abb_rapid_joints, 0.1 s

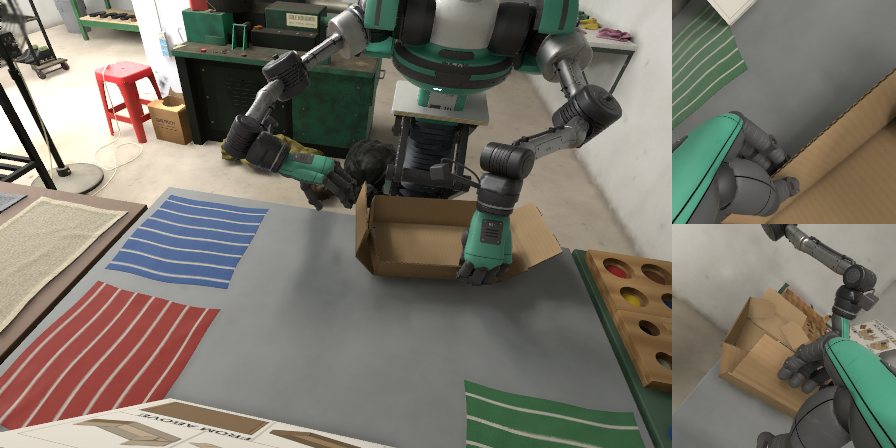R joints 61 45 -46 63 -58 89 93, 541 -226 892, -3 41 -91, -7 91 42, 55, tips 15 12 124, 21 82 126, 4 82 126, -12 82 122, -28 84 109. L joints 78 14 -69 61 51 -79 45, 633 46 845, -28 -1 -96, -96 -2 28, 0, tips 16 -42 124, 20 -54 125, 3 -52 125, -12 -52 120, -29 -50 109. Torso joints 229. Base. Camera 1157 -123 1357, -75 -12 -65, -19 98 5
T_ROB_R: MoveAbsJ [61.4,45.2,-45.7,62.6,-58.0,88.8,92.7], vmax, fine, tool0;
T_ROB_R: g_MoveTo 55.4;
T_ROB_R: Set_thumb [15.3,11.5,124.3];
T_ROB_R: Set_index [20.9,82.0,125.8];
T_ROB_R: Set_middle [3.9,81.9,125.7];
T_ROB_R: Set_ring [-12.4,82.3,121.5];
T_ROB_R: Set_little [-27.8,84.2,109.3];
T_ROB_L: MoveAbsJ [77.6,13.6,-68.7,60.6,50.5,-78.5,44.8], vmax, fine, tool0;
T_ROB_L: g_MoveTo 0.0;
T_ROB_L: Set_thumb [15.9,-41.7,124.1];
T_ROB_L: Set_index [20.3,-53.9,124.9];
T_ROB_L: Set_middle [2.6,-52.3,125.4];
T_ROB_L: Set_ring [-12.4,-51.8,120.5];
T_ROB_L: Set_little [-28.6,-49.7,108.7];
Set_torso [228.7];
Set_base [0.0,0.0,0.0];

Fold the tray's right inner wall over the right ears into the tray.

T_ROB_R: MoveAbsJ [62.7,43.8,-45.9,59.6,-58.6,88.7,92.5], vmax, fine, tool0;
T_ROB_R: g_MoveTo 54.7;
T_ROB_R: Set_thumb [15.4,11.6,124.3];
T_ROB_R: Set_index [21.0,81.9,125.9];
T_ROB_R: Set_middle [3.9,81.8,125.8];
T_ROB_R: Set_ring [-12.4,82.5,121.5];
T_ROB_R: Set_little [-27.7,84.4,109.2];
T_ROB_L: MoveAbsJ [78.8,10.7,-68.4,54.3,51.2,-76.0,39.5], vmax, fine, tool0;
T_ROB_L: g_MoveTo 0.2;
T_ROB_L: Set_thumb [17.9,-75.6,105.1];
T_ROB_L: Set_index [20.0,-36.2,116.4];
T_ROB_L: Set_middle [4.7,-42.4,119.4];
T_ROB_L: Set_ring [-12.1,-50.0,119.7];
T_ROB_L: Set_little [-28.0,-49.5,108.7];
